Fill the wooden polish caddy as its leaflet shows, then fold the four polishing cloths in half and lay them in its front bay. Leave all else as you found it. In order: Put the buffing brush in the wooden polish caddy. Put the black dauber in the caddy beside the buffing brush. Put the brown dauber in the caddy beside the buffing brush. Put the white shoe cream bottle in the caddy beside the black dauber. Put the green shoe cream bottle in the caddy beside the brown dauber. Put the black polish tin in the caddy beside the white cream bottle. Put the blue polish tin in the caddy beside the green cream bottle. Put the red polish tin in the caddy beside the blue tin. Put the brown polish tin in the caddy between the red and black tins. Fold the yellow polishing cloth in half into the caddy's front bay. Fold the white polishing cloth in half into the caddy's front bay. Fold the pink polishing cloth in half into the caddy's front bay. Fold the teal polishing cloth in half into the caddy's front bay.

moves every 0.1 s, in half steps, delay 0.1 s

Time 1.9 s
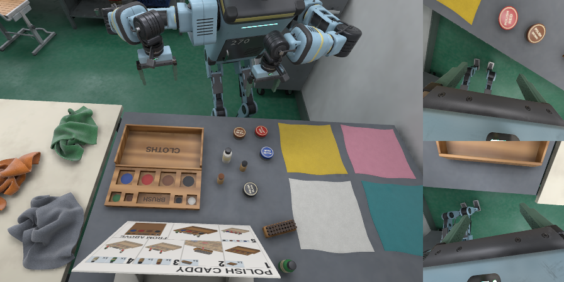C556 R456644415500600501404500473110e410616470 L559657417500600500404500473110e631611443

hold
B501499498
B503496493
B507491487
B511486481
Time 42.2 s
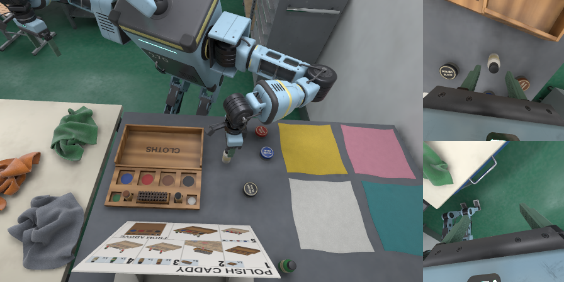C556 R332644456500600501411500545110e336615528 L524669354500600500494500600055e593617388

hold
L500504500
L500510500498500499497
L500520500
L498530499
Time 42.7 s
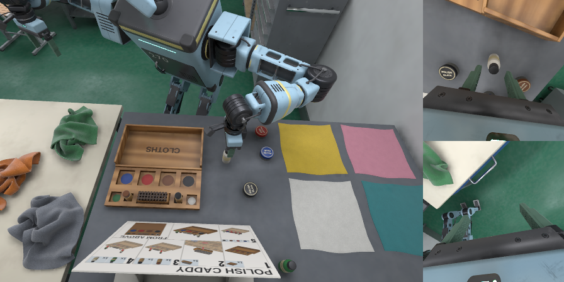C556 R332644456500600501411500545110e336615528 L524671354500600499494501600052e593617388

L500536500
L500538500500500500497
L500536500
L498532499
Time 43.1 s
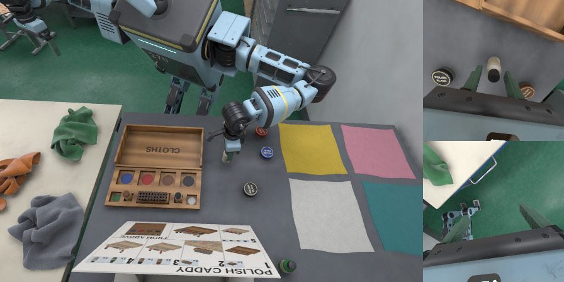C556 R332644456500600501411500545110e336615528 L524679354500600500494500600049e593618388

L498524499
L500514500
hold
hold
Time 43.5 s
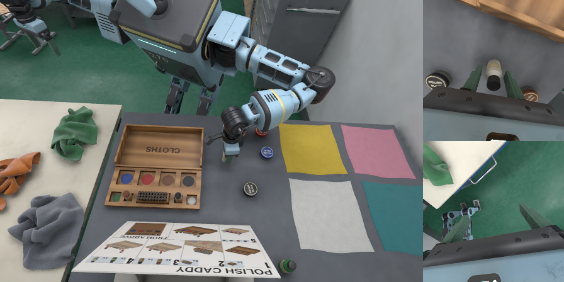C556 R332644456500600501411500545110e336615528 L523682354500600500494501600049e593619387

hold
L500500500500500500496
hold
L500500500500500500496
hold
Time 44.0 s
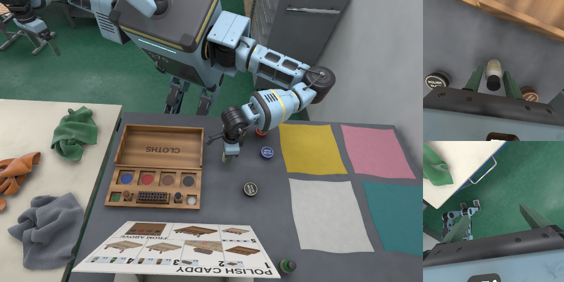C556 R332644456500600501411500545110e336615528 L523682354500600499494501600041e593619387

L500500500500500500496
hold
L500500500500500500496
hold
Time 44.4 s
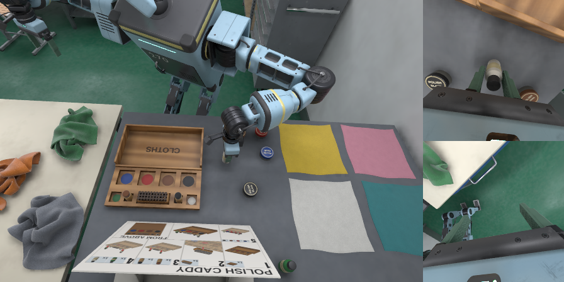C556 R332644456500600501411500545110e336615528 L523682354500600500494500600033e593619387

L500500500500500500496
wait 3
L500500500500500500506
hold
hold
L500490500
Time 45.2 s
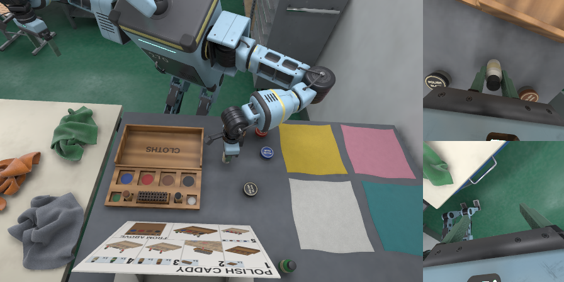C556 R332644456500600501411500545110e336615528 L523682354500600500494500600032e593619387

L500476500
L498452499
L493434496
L480436477502502501500
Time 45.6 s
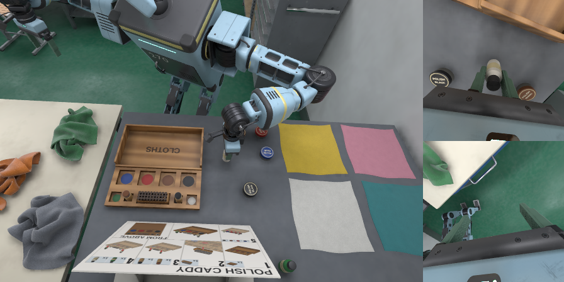C556 R332644456500600501411500545110e336615528 L523675354500600499494501600032e593617387

L465452454502504501500
L453476438500504500500
L447492432500504500500e448508434
L446500429500504500500e441504436
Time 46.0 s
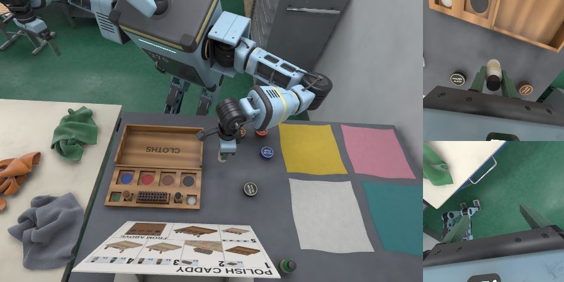C556 R332644456500600501411500545110e335616528 L515666343500600500497500600032e583619375

L446498427498504499500e443502443
L446500429498504499500
L448500430498504499500
L448500430497504501500
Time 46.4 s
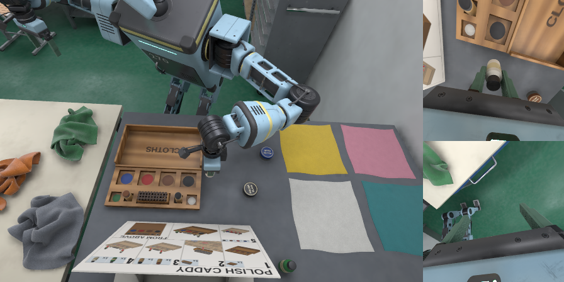C556 R332644456500600501411500545110e335616527 L503666328500600501500499600032e569620362

L448504430499504502500
L453518438500504500500
L465534452
L480536472
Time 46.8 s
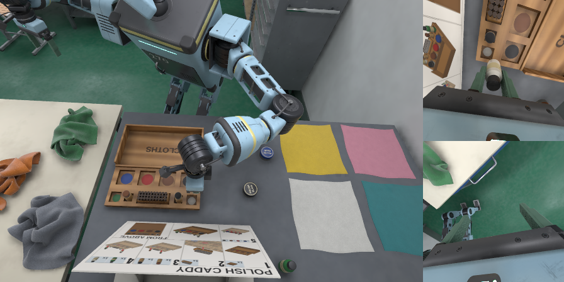C556 R332644456500600501411500545110e335616527 L492669314500600501503499600032e556622355

L492528487
L497514495
hold
hold
